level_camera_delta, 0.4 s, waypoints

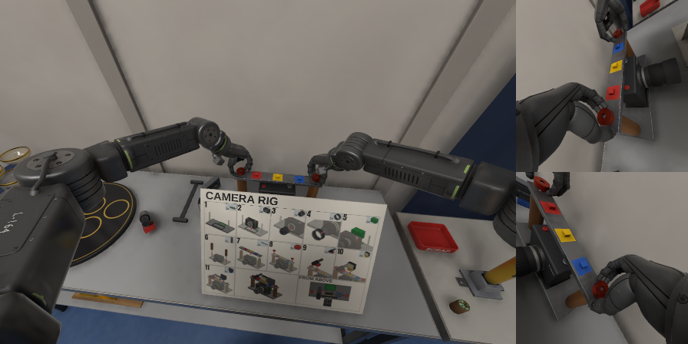R 189 486 469, 1 100 -2, -31 3 95, 33, tips 13 17 104, 20 62 105, 5 62 105, -9 34 54, -18 33 48. L -59 483 503, -3 100 0, -86 -2 -51, 33, tips 13 -17 104, 20 -62 105, 5 -62 106, -8 -34 55, -18 -32 50. Base. Camera 1433, 0 70 72, 100 0 0

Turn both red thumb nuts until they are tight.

R503498502502402503491t500505500i500496500m500496500r500500501l501500502 L504499499501402498490t500495500i500504500m501506499r500500500l500500500 B500500500
